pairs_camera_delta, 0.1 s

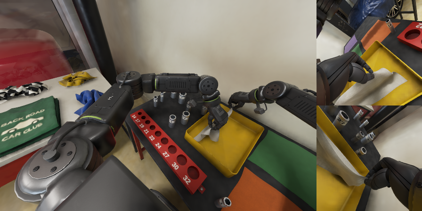R 399 8 565, 21 58 79, -62 -54 56, 0, tips 12 34 103, 14 46 105, 6 38 53, -9 36 47, -18 35 43. L 243 97 475, 5 67 74, -63 -55 55, 0, tips 11 -34 104, 14 -46 105, 6 -38 55, -8 -35 49, -18 -35 44. Base. Head 36 44. Camera 509, 0 -72 -69

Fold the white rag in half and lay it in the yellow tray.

R: position x=+10 y=+18 z=+1 rotation rx=-0.1 ry=-0.1 rz=+0.0 thumb thumb_x=+2 thumb_y=+11 thumb_z=-4 index index_x=+2 index_y=-12 index_z=-5 middle middle_x=+0 middle_y=+0 middle_z=+1 ring ring_x=+0 ring_y=-1 ring_z=+0 little little_x=+0 little_y=+0 little_z=+0 | L: position x=+9 y=+19 z=+0 rotation rx=+1.4 ry=-0.7 rz=+0.7 thumb thumb_x=+2 thumb_y=-5 thumb_z=-2 index index_x=+1 index_y=+4 index_z=-1 middle middle_x=+0 middle_y=+0 middle_z=+0 ring ring_x=+0 ring_y=+0 ring_z=+0 little little_x=+0 little_y=+0 little_z=+0 | base forward=+0 left=+0 turn_left=+0.0
